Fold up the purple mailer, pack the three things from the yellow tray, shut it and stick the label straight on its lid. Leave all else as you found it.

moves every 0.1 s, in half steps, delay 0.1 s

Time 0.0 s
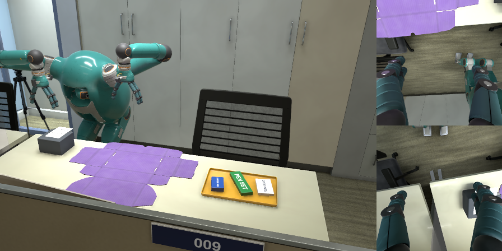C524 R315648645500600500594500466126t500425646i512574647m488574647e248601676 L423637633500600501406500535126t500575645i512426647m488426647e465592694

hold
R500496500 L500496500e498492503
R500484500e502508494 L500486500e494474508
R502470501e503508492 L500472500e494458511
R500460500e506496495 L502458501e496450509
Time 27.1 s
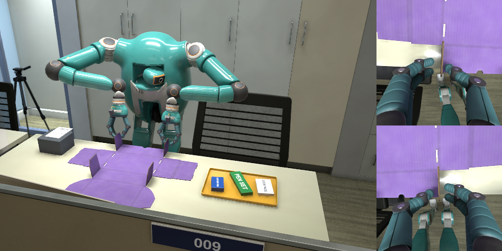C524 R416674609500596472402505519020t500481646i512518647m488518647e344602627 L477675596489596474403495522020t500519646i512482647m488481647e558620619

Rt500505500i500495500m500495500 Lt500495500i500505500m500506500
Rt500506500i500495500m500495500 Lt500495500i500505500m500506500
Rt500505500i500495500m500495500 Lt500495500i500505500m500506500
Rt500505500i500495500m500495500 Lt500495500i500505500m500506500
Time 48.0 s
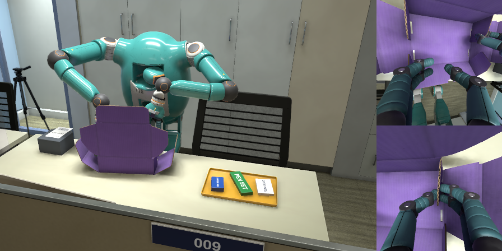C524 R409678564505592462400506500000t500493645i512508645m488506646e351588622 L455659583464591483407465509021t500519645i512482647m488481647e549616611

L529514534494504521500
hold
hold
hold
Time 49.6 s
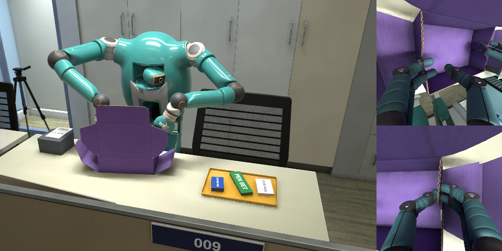C524 R409678564505592462400505500000t500493644i512508645m488506646e351588621 L461669570450586494414450508017t500519645i512482647m488488645e553620615

L498532486511500498500m500486504
L502528494m500485504
Li500491504m500485504
Li500489504m500483504
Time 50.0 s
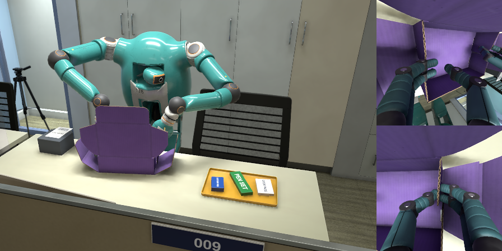C524 R409678564505592462400505500000t500493644i512508645m488506646e351589621 L459671567450587498413450506013t500519645i512490644m488487646e548620613

Lt500500501i500487505
Rt500510495i500492497m500493497 L500522497i500486505m500482504
R500508497t500501500i500499500m500499500 L494516498i500485505m500481504
Rt500498500i500501500m500501500 L491514498i500484504m500482503
R500506500t500497500i500503500m500503500 Li500485503m500484503
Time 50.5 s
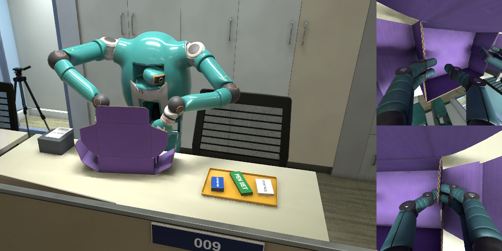C524 R409678564505592462400506500000t500491645i512509646m488507646e351589621 L458670567451587498413451505019t500519646i512485646m488481647e547620612

R501488498t500497500i500504500m500504500 L501518498i500486503
R505458496t500492500i500509500m500510500 Lm500489502
R508430496502500497500t500484500i500516500m500517500 Lm500491501
R506414502507500488500t500479500i500520500m500521500 Lm500492501
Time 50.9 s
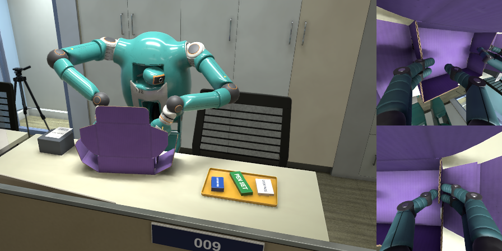C524 R409674564505593462400506500008t500488645i512513646m488511646e350586622 L457670567450587498413451505022t500519646i512483647m488477648e547620612

R495406504510500480500i500515501m500517501 Li500487502m500493500
R478408503511498478500t500490500 Lm500494500
R453428500513498480500 Lm500495500
R423458500513498480500i500502500m500502500e443486553 Lm500496501
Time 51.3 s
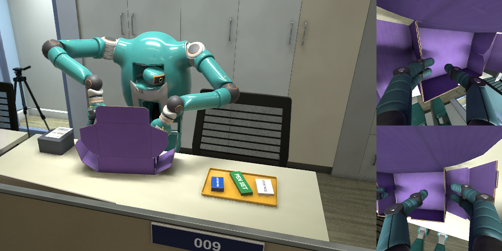C524 R408654566517593468402518500047t500468645i512531647m488531647e343577628 L458670567450587498413450506022t500519646i512483647m488478647e547620612

R403484500513500480500 Lm500496501
R397494501510500480500 Lm500497501
R396500502510498480500 Li500487503m500497501
R396500502513498480500 Lm500498501
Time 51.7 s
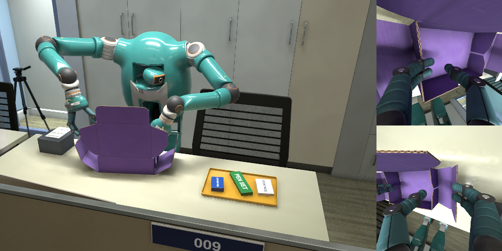C524 R390648566531592476405533501050t500466645i512533647m488533647e330576640 L458670567450587498413451506021t500519646i512483646m488479647e547620612

R410520503512498481500 Lm500498501
R434552501509498484500 Li500486503m500499501
R464580501507500490500
R491596498502500497500 Lm500499500
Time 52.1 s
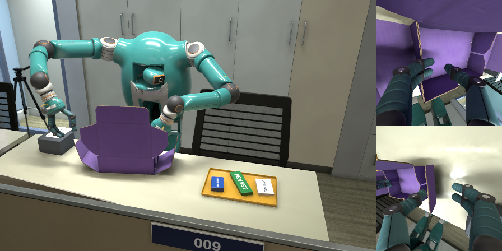C524 R370654567545588484412547504050t500466645i512533647m488533647e325586646 L458670567451587498413451506021t500519646i512483646m488480647e548620612

R504580498e509534484
R504540498
Lm500498500
hold
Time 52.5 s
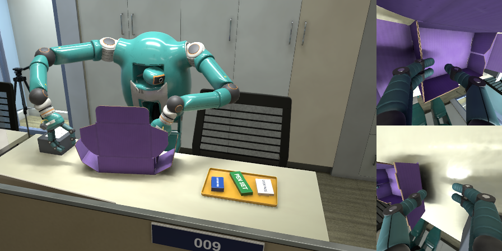C524 R370667567546587484412547504050t500466645i512533647m488533647e326590644 L458670567451587498413451506020t500519646i512483646m488481647e548620612

hold
Li500486504m500499501
hold
R501504496
hold
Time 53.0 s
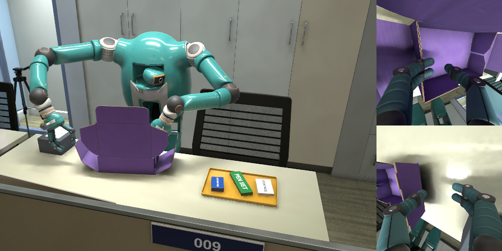C524 R370667567546587484412547504050t500466645i512533647m488533647e326590644 L458670567451587498413451506020t500519646i512483647m488482647e548620612

Li500485503
R500502497
Lm500498500
Ri500491500
Ri500491501
Ri500485497 Lm500498500
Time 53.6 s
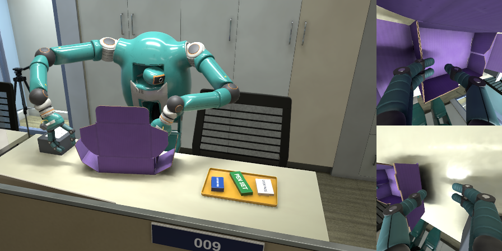C524 R370667567546587484412547504048t500466645i512530647m488533647e326590644 L458670567451587498413451506020t500519646i512483647m488482647e548620612

Ri500485496
Ri500486496
Ri500486495
Ri500487494 Li500485502
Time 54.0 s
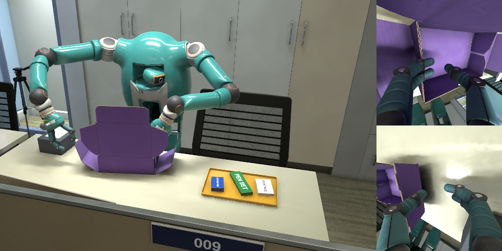C524 R370667567546587484412547504041t500466645i512515644m488533647e326590644 L458670567451587498413451506020t500519646i512483647m488482646e548620612

Ri500487493
Ri500487493
Ri500488492
Ri500488492 Li500485503
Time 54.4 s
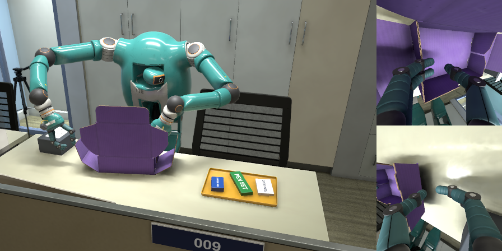C524 R370667567546587484412547504033t500466645i512498636m488533647e326590644 L458670567450587498413451506020t500519646i512482646m488482646e548620612

Ri500489491
Ri500490491 Lm500497501
R507502498i500489487
R534500495498500499500i500491489
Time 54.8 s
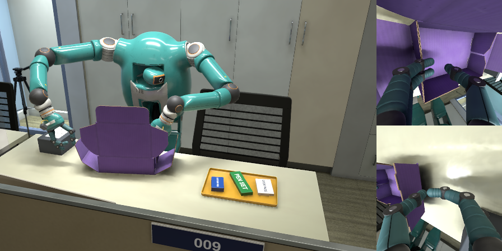C524 R370667567546587484412547504027t500466645i512487627m488533647e326590644 L458670567450587498413451506020t500519646i512482646m488482646e548620612

R565500493496502499500i500494490
R578502493493504500500i500497492
R581500495490506500500i500499493
R580496497487506500500i500499493
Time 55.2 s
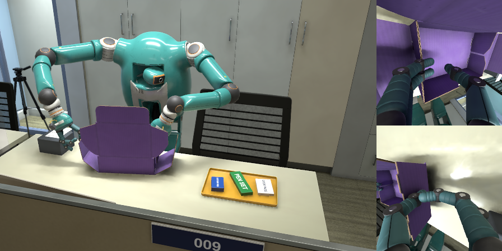C524 R381667566546587481412547503022t500467645i512478614m488533647e328590642 L458670567450587498413451506020t500519646i512482646m488482646e548620612

R580492497487506500500i500500493 Li500485504
R579496494489506502500i500500493e523480472 Lm500497501
R581506495489506502500i500500493e531480465
R575512496494504508500i500501493 Li500485503
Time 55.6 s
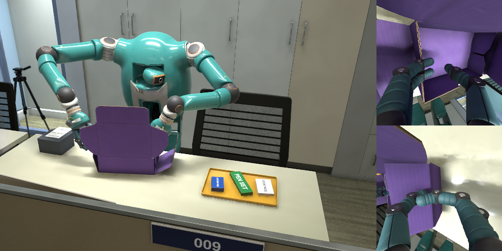C524 R398665566544585470412547503021t500467645i512478605m488533647e331587637 L458670567451587498413451506020t500519646i512482647m488482647e547620612

R565514496499500512500i500501494
R538512496502500511500 Lm500498501
R512508497
Li500485503
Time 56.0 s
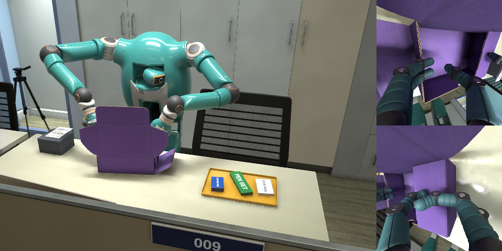C524 R411667565538586467409542503022t500467645i512478598m488533647e339584630 L458670567450587498413451506020t500519646i512482647m488481647e548620612

hold
hold
R505516496501500516500 Lm500499500
R508528496502500531500
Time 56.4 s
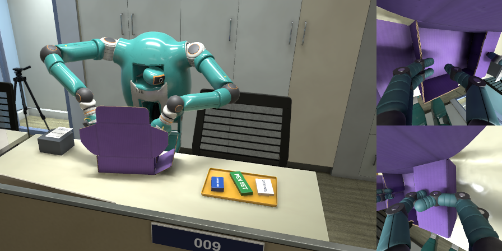C524 R411668565537587467408540504023t500466645i512478597m488533647e341584628 L458670567451587498413451506020t500519646i512482647m488481647e548620612

R509530494503500537500 Li500486503
R505528496503500540500e561488461
R497522498501500538500e561488465
R492516497501500538500
